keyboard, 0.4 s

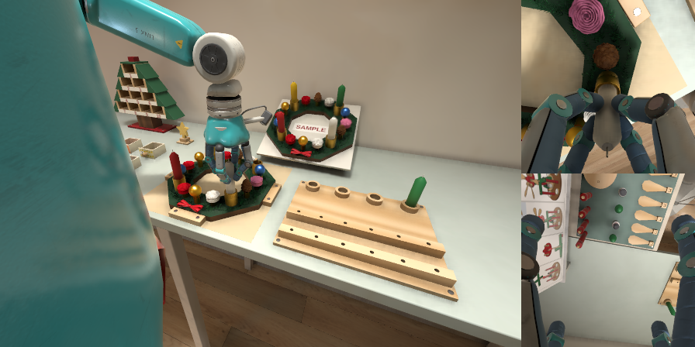R 512 -92 -59, 0 100 0, -55 0 83, 126, tips 0 -73 123, 72 0 123, 0 72 123, -72 0 123. L -64 236 389, -1 100 0, 97 1 -24, 14, tips 0 13 122, 14 0 123, 0 -14 123, -13 0 123. Base. Head 57 31. Camera 315, 0 51 86, 100 0 0

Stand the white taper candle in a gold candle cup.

L> a1 f5 x14
